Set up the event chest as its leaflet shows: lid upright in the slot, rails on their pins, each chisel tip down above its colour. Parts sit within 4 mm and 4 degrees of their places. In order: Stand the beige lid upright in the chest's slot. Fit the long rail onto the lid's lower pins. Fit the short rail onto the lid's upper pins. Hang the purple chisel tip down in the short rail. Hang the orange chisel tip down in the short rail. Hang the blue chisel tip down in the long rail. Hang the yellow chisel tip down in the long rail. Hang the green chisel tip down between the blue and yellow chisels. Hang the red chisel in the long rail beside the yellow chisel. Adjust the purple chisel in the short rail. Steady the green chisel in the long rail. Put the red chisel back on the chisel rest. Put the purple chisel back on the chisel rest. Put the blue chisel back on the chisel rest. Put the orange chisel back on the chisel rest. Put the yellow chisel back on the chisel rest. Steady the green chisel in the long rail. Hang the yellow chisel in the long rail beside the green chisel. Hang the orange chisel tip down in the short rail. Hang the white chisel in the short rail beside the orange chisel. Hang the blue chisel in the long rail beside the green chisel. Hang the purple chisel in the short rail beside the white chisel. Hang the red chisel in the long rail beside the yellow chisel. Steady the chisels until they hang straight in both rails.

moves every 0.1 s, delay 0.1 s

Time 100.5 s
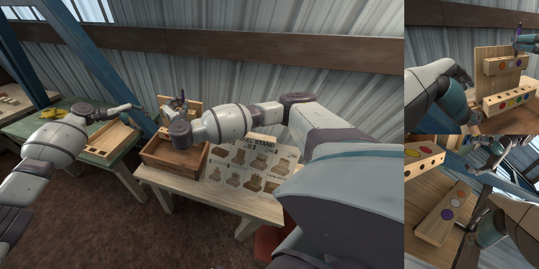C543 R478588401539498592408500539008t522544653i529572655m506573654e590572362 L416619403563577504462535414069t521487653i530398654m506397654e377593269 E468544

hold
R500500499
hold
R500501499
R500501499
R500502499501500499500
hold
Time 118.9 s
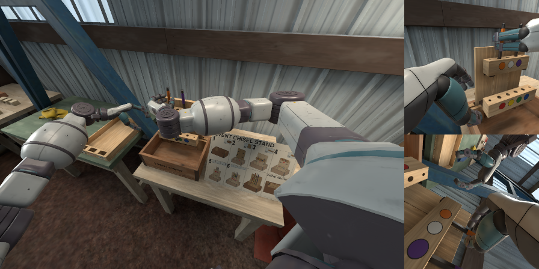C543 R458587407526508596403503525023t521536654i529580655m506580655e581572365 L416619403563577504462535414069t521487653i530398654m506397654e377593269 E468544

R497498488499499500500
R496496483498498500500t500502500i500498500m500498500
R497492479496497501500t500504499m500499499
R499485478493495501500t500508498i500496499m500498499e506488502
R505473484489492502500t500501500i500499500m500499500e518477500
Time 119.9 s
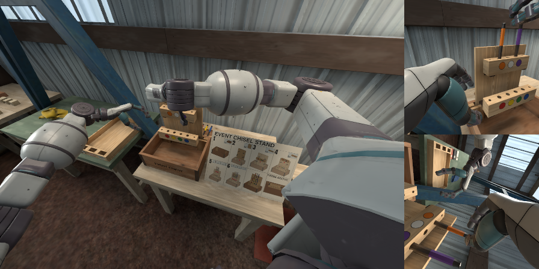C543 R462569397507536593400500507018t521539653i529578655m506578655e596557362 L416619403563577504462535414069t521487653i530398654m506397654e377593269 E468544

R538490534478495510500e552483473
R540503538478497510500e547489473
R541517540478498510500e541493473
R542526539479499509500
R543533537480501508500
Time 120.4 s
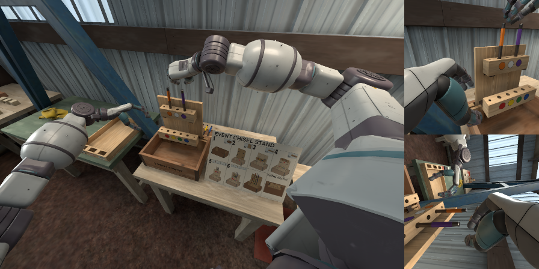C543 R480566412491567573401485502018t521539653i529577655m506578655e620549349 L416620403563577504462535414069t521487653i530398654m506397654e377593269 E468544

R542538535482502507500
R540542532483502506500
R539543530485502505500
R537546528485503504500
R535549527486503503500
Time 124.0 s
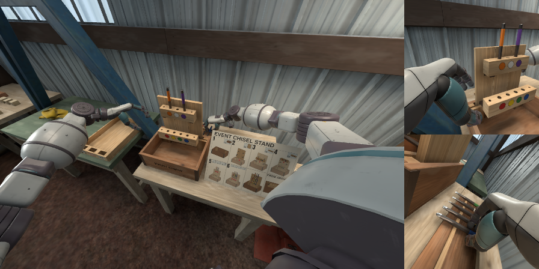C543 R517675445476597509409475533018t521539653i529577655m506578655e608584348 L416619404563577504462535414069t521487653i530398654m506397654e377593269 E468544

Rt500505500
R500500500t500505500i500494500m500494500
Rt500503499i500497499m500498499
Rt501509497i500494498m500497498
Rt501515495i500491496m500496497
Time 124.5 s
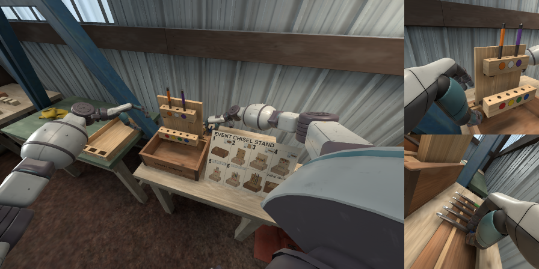C543 R517675445476597508409474532009t521542654i529572655m506572655e608585348 L416619404563577504462535414069t521487653i530398654m506397654e377593269 E468544

Rt501517494i500490496m500495497
Ri500489496m501494498
hold
hold
R500496500t501513496i499491497m500495498
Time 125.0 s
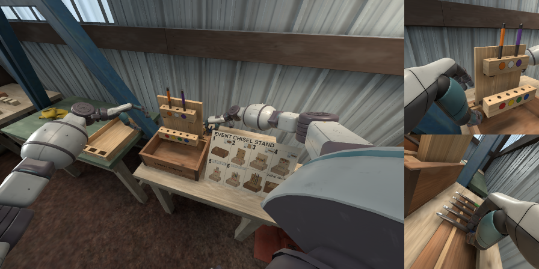C543 R517675445476597508409474532007t522544653i530572655m506572655e608585348 L416619403563577504462535414069t521487653i530398654m506397654e377593269 E468544

R501491500t501511497i499492497
R501481500501501500500t501510498i500493498m500496498
R502472499502501499500t501509498
R501458498504501499500t501509497i500494498e519472498
R499449498506501498500t500508497e522466497
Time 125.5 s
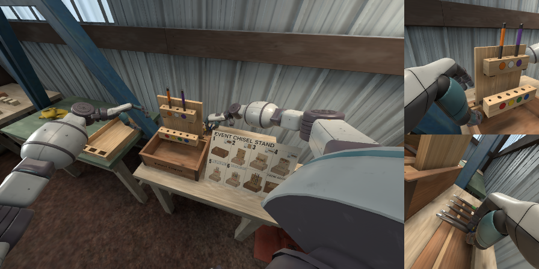C543 R517669445477597510409475533008t522544653i530571655m506572655e612581348 L416619403563577504462535414069t521487653i530398654m506397654e377593269 E468544

R496441498508501497500m500497499e522463497
R493439497509502497500i500496499e519465497
R488436499511502497500t501508498e516467496
R483436500511502497500e510471498
R479440500510502497500e504476501
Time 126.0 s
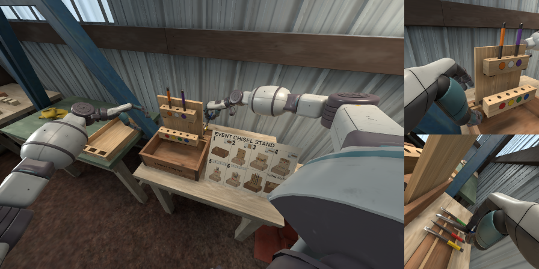C543 R515639445482595525409474532008t522543653i530572655m506572655e622563346 L416619403563577504462535414069t521487653i530398654m506397654e377593269 E468544

R475442501510502497500
R471443501511502497500
R467445501511502497500
R464447501511503498500
R462448501512503498500
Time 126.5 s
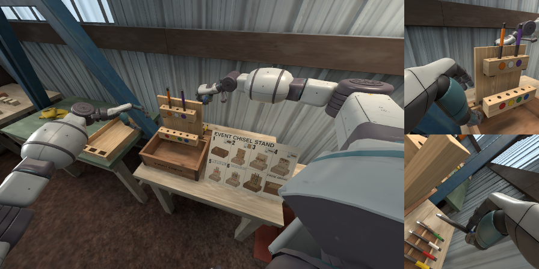C543 R502611446489590543408474530008t522543653i530572655m506572655e621554348 L416620404563577504462535414069t521487653i530398654m506397654e377593269 E468544

R459451500512503497500
R457452500512503497500e473495518
R454454499512503497500e469495519
R453455497513502497500e467496519
R452457495514502497500e464498519
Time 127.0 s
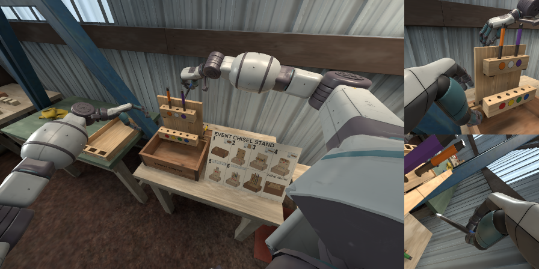C543 R482585447495580560409472530008t522543653i530572655m506572655e609552356 L416620403563577504462535414069t521487653i530398654m506397654e377593269 E468544

R453458492514503497500e461498519
R453459487515504497500e460498518
R455460482517504496500e459498516
R458466475519505496500e461500513
R464470468520505495500e463501511
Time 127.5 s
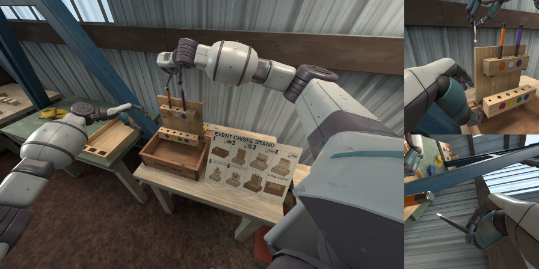C543 R459563443504562578408471527008t522543653i530572655m506572655e590550365 L416619403563577504462535414069t521487653i530398654m506397654e377593269 E468544

R473480459520505495500e470504508
R483491452520505494500e476508505
R494503447519505495500e485512502
R504511445518505495500e491514501
R512523444516505495500e496518499
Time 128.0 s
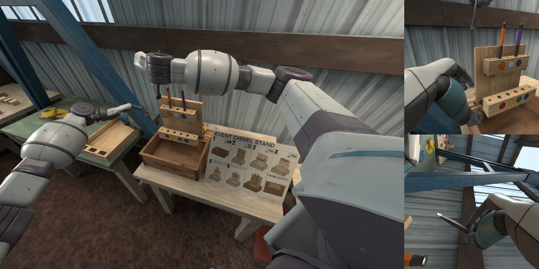C543 R447553424515531594408470525008t522543653i530572655m506572655e576553369 L416619403563577504462535414069t521487653i530398654m506397654e377593269 E468544

R517530445515504495500e499521498
R521533448513504496500e503522496
R525539452511503495500e505524494
R527541456509503495500e508524494
R529543460508502494500e510523492
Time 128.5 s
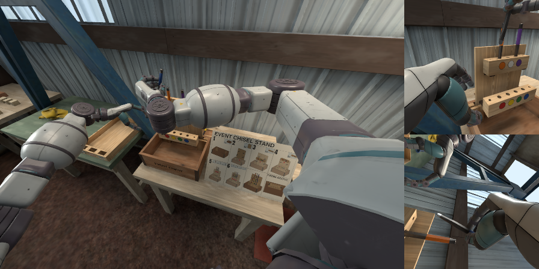C543 R455566397522506597407470523008t522543653i530572655m506572655e577563368 L416620403563577504462535414069t521487653i530398654m506397654e377593269 E468544

R530548466505502493500e514523491
R531550473503501491500e518520490
R531550484500501489500e523514489
R529549495497500488500e527508489
R525543508495500489500e528501489
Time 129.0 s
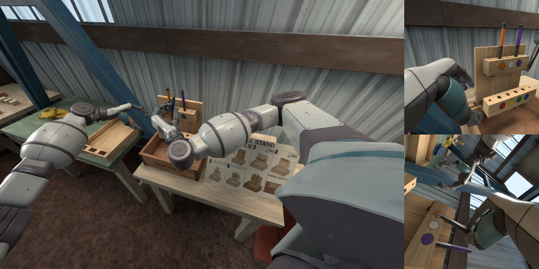C543 R470588380523496597404480522008t522543653i530572655m506572655e585573363 L416619403563577504462535414069t521487653i530398654m506397654e377593269 E468544

R521540516494499491500e526498490
R515530520495499493500e521495493
R511523519496499495500e516496494
R506513515e509497496
R504508509
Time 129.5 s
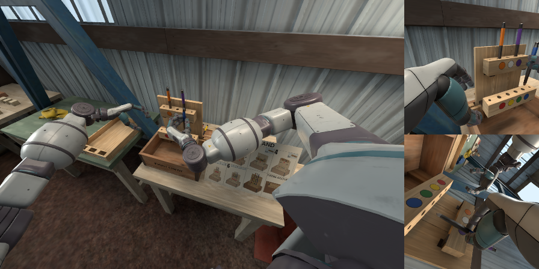C543 R479605387521500598402495521008t522543653i530572655m506572655e597572359 L416619403563577504462535414069t521487653i530398654m506397654e377593269 E468544

R502504504
hold
hold
hold
R499500499500500499500
R499501499499501498500t499507498i499495498
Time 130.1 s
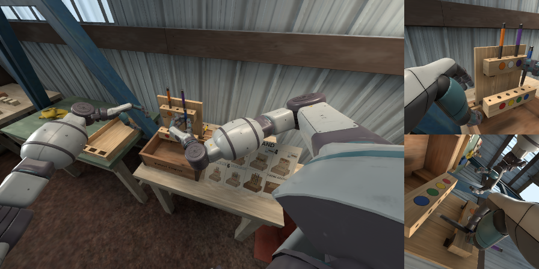C543 R480608390521500598402496521008t522543653i530572655m506572655e599572358 L416619403563577504462535414069t521487653i530398654m506397654e377593269 E468544

R499502498498501497500
R500502498498501497500
R500502498498500497500
R500501499499500498500
hold
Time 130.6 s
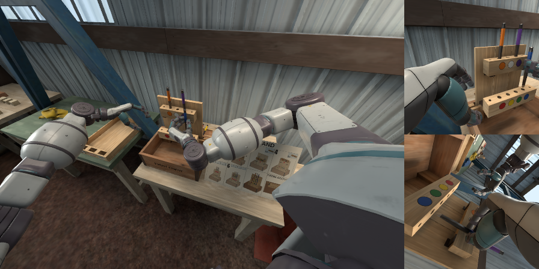C543 R480609389522502598402501522008t522543653i529572655m506572655e598572358 L416619403563577504462535414069t521487653i530398654m506397654e377593269 E468544

R500500500500500499500
hold
hold
hold
R500501499
R500503499501500500500
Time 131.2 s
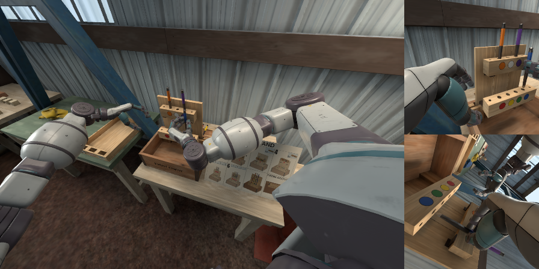C543 R480609389522502598402503522008t522543653i529572655m506572655e597572359 L416619403563577504462535414069t521487653i530398654m506397654e377593269 E468544

R500505499
R500505500
R500505500
R500506500
R500506500
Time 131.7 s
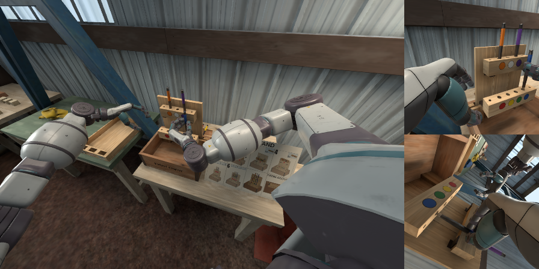C543 R480611389522501598402503522008t522543653i529572655m506572655e597573358 L416619403563577504462535414069t521487653i530398654m506397654e377593269 E468544

R500506500
R500505500
R500506500
R500506500
R500506500e497500501
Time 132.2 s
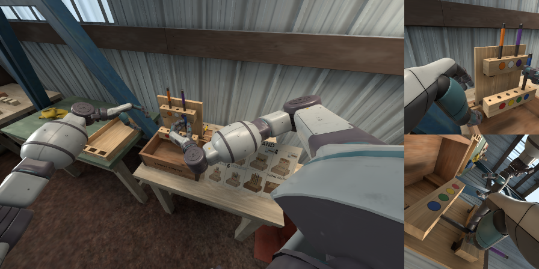C543 R480615389522501598402503522008t522543653i529572655m506572655e597575358 L416619403563577504462535414069t521487653i530398654m506397654e377593269 E468544

R500506500
R500505500
R500506500
R500506500
R500506500
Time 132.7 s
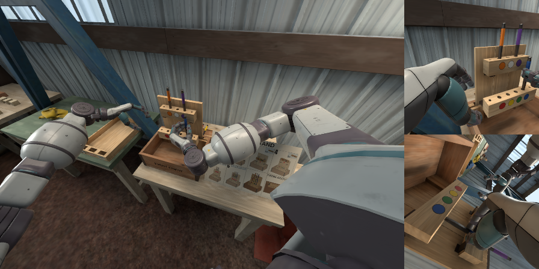C543 R480618389522501598402503522008t522543653i529572655m506572655e596576358 L416619403563577504462535414069t521487653i530398654m506397654e377593269 E468544

R500506500
R500506501
R500506501499500500500
R500505500
R500505500
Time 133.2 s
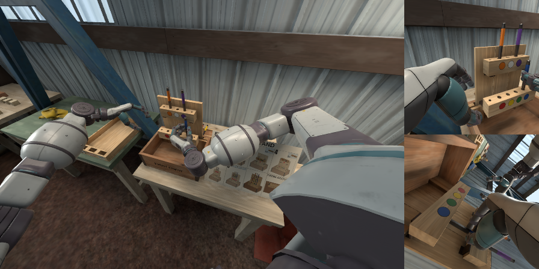C543 R480621389522502598402503522008t522543653i529572655m506572655e595577358 L416619403563577504462535414069t521487653i530398654m506397654e377593269 E468544

R500504500
hold
hold
R500500499
hold
R501501499501500501500
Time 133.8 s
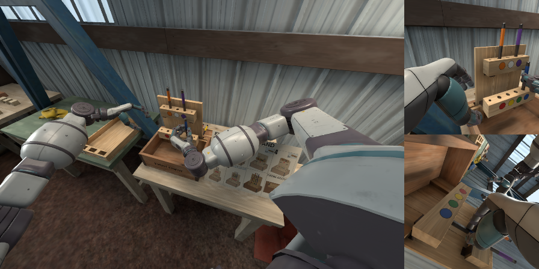C543 R480622389522502598402503522008t522543653i529572655m506572655e595578358 L416619403563577504462535414069t521487653i530398654m506397654e377593269 E468544

hold
R501502500
R501501500
hold
R501501499t500505499i500496499m500498499
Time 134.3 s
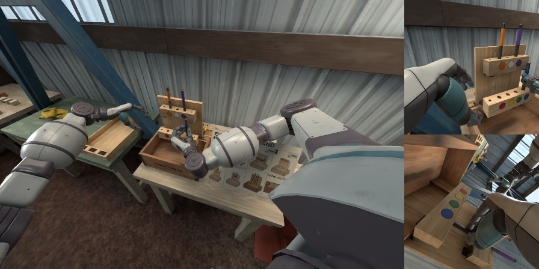C543 R480623389522501598402502522008t522543653i529572655m506572655e595578357 L416619403563577504462535414069t521487653i530398654m506397654e377593269 E468544

Rt500502500i500499500m500499500
Rt500499500i500501500m500501500
hold
Ri500501500m500501500
Rt500499500i500501500m500501500
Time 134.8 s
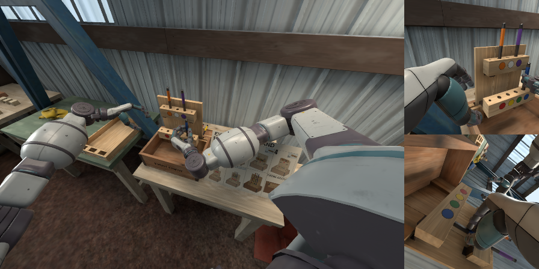C543 R480623389522501598402502522011t522542653i529573655m506573655e596579357 L416619403563577504462535414069t521487653i530398654m506397654e377593269 E468544

Rt500497500i500503500m500503500
Rt500494500i500506500m500507500
hold
hold
hold
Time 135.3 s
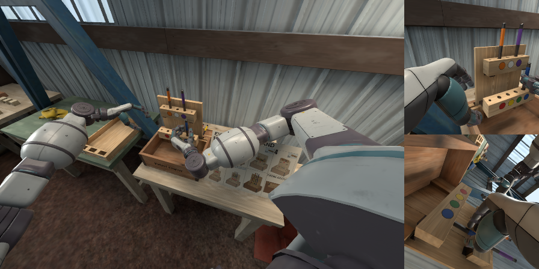C543 R480623389522501598402502522023t522536653i529579655m506580655e596579357 L416619403563577504462535414069t521487653i530398654m506397654e377593269 E468544

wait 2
R499500498
R498500494
R497499488
R495497483501500501500t500503500i500498500m500497500e490504503
R493491481t500504499i500497499m500498499
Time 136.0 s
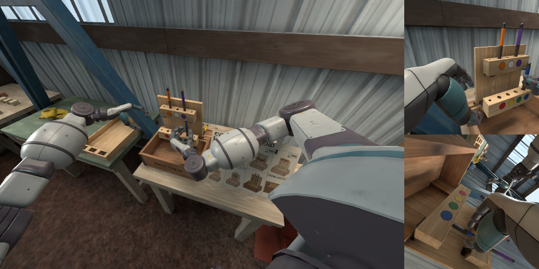C543 R480623385522501598402502522024t522536653i529579655m506580655e595580357 L416619403563577504462535414069t521487653i530398654m506397654e377593269 E468544

R490484482501501501500t500502500i500498500m500498500
R488471488500501502500m500499500
R485460495500500503500e488490507
R484449505498500503500e491479509
R483443511497500503500e492474510
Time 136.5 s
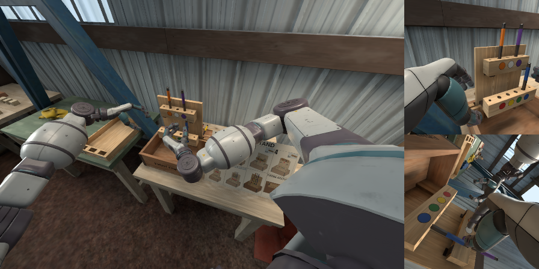C543 R474610379522501598403498522019t522538653i529577655m506577655e589579360 L416619403563577504462535414069t521487653i530398654m506397654e377593269 E468544

R484440515495500502500e495471510
R485440518494499502500e497469509
R486439522493499503500e501466507
R488440526492499503500e503465505
R492443530490498503500e508465502
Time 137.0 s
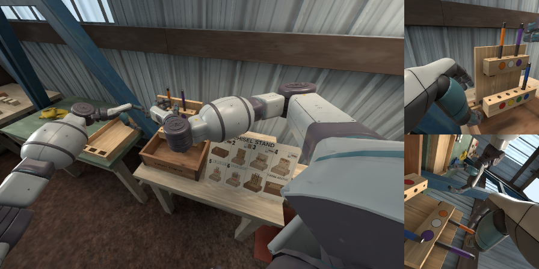C543 R466580389521512597403496522019t522538653i529577655m506577655e587564365 L416619403563577504462535414069t521487653i530398654m506397654e377593269 E468544

R497450533488498503500e514468500
R503460537487497504500e521473496
R509470540485497504500e527477492
R517489542484496504500e534485487
R524502543483496505500
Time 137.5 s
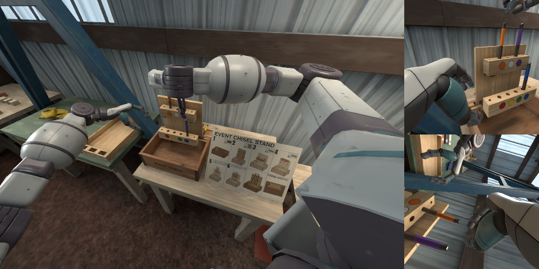C543 R466560406516535592402495519019t522538653i529577655m506577655e594549364 L416620403563577504462535414069t521487653i530398654m506397654e377593269 E468544

R531520543482495505500
R535531541481495505500
R537539538482496505500
R537543534483497506500
R536548531483497506500
